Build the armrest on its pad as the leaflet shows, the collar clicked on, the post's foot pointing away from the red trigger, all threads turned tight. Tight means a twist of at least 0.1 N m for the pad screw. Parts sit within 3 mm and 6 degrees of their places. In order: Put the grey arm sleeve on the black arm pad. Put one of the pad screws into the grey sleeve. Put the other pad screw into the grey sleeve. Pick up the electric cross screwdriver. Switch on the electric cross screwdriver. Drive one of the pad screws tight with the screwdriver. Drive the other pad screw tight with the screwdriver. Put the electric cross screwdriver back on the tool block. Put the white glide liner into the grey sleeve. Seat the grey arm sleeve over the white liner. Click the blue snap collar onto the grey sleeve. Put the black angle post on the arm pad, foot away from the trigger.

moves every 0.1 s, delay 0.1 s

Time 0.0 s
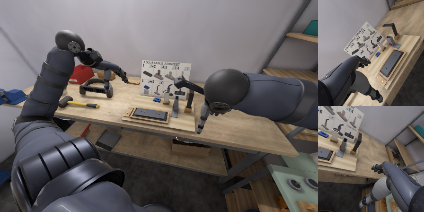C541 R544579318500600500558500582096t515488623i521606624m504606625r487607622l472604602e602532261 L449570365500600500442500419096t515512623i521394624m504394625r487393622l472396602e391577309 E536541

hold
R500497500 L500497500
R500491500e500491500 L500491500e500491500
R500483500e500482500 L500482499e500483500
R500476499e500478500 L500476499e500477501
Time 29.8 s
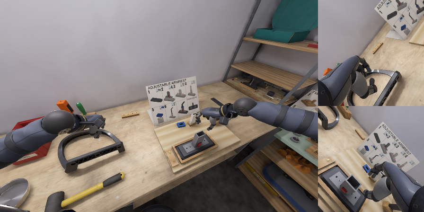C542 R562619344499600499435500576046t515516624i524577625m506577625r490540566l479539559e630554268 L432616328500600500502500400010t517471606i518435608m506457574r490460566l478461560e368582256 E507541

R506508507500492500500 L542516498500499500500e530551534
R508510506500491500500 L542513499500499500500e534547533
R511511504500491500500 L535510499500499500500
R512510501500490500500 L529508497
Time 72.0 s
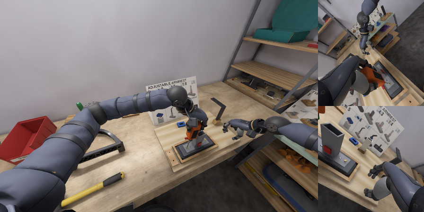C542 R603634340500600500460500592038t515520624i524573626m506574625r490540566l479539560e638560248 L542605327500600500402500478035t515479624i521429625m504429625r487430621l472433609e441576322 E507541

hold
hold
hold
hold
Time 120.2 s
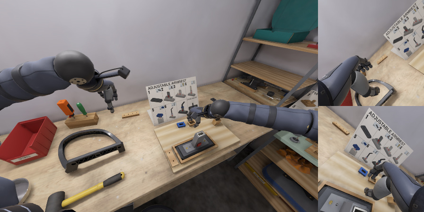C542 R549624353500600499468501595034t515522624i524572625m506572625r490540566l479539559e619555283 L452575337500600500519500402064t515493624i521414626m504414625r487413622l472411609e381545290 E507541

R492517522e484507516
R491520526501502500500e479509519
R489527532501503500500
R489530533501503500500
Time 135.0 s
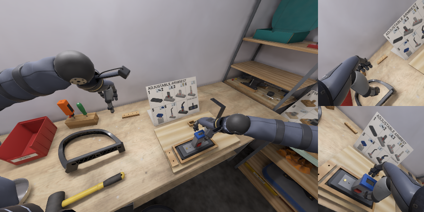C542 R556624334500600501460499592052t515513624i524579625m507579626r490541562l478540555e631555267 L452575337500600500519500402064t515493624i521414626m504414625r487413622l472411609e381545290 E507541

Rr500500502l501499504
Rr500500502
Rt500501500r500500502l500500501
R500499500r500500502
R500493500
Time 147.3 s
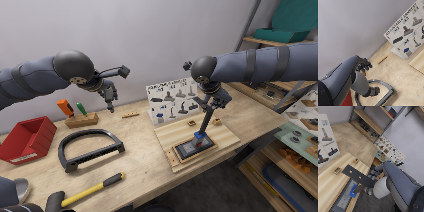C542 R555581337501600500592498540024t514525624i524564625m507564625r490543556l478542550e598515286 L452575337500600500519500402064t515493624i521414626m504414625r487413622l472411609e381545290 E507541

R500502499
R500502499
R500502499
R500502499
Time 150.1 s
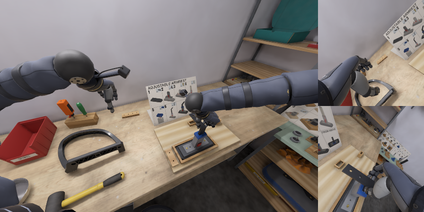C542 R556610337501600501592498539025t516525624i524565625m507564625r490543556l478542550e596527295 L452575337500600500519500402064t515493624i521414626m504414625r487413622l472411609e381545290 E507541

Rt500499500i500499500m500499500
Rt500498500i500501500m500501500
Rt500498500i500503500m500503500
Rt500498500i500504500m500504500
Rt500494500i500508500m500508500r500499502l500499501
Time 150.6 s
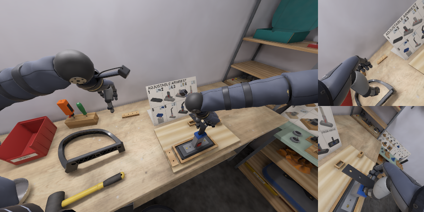C542 R556610337501600501592498539030t516522624i524567625m507567625r490543556l478542550e597528295 L452575337500600500519500402064t515493624i521414626m504414625r487413622l472411609e381545290 E507541

Rt500487500i500515500m500515500r500498506l501497503
Rt499486500i500516500m500516500r500499504l501499504
Rt499491500r500498504l501499506
Ri499505500m500505500r500499505
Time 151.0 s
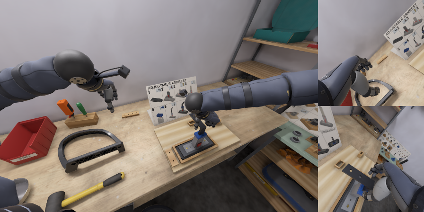C542 R556610337501600501592498539062t515508625i524585626m507584625r490541561l478540555e596528295 L452575337500600500519500402064t515493624i521414626m504414625r487413622l472411609e381545290 E507541

Rl500499504
Rr500501503l500500502
Rr500500502
Rr500500501l501500501
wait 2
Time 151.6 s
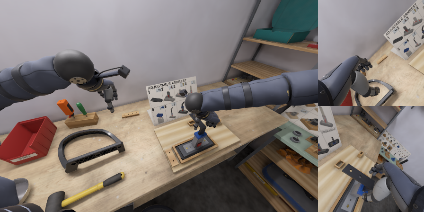C542 R556610337501600501592498539064t515507625i523586626m507586625r490540566l479539560e596528295 L452575337500600500519500402064t515493624i521414626m504414625r487413622l472411609e381545290 E507541

R500497499
R500491499
R501485500
R502481500
R509479500
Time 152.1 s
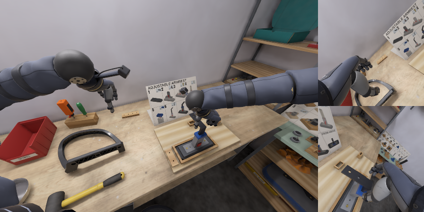C542 R556606336501600501592498539064t515507625i523586626m507586625r490540566l479539560e597526293 L452575337500600500519500402064t515493624i521414626m504414625r487413622l472411609e381545290 E507541

R521479499
R533479499
R540480499e528493472
R539483498e525494473
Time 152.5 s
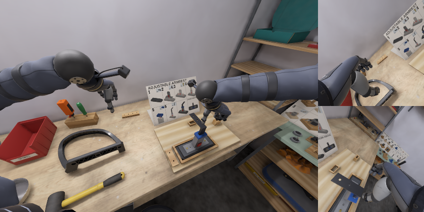C542 R567596336501600501592498539064t515507625i523586626m507586625r490540566l479539560e608522283 L452575337500600500519500402064t515493624i521414626m504414625r487413622l472411609e381545290 E507541

R532486498
R522490499
R513494500
R507497501
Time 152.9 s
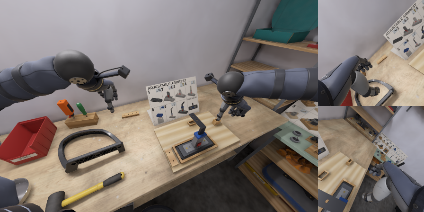C542 R578591336501600501592499539064t515507625i523586626m507586625r490540566l479539560e614521277 L452575337500600500519500402064t515493624i521414626m504414625r487413622l472411609e381545290 E507541

hold
R501499500
hold
hold
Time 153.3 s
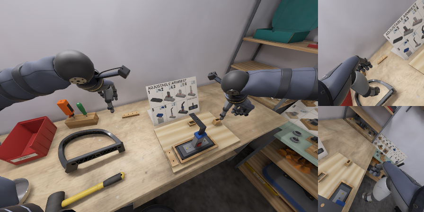C542 R580590336501600501592498539064t515507625i523586626m507586625r490540566l479539560e616522275 L452575337500600500519500402064t515493624i521414626m504414625r487413622l472411609e381545290 E507541

hold
hold
hold
hold
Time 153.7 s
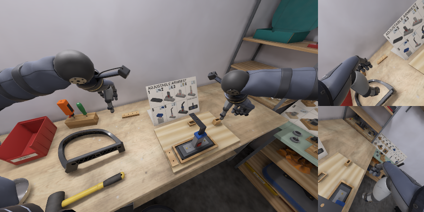C542 R580590336501600501592498539064t515507625i523586626m507586625r490540566l479539560e616522275 L452575337500600500519500402064t515493624i521414626m504414625r487413622l472411609e381545290 E507541

hold
hold
hold
hold
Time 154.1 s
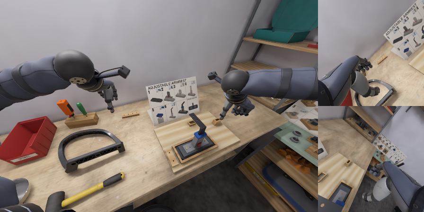C542 R580590336501600501592498539064t515507625i523586626m507586625r490540566l479539560e616522275 L452575337500600500519500402064t515493624i521414626m504414625r487413622l472411609e381545290 E507541

done
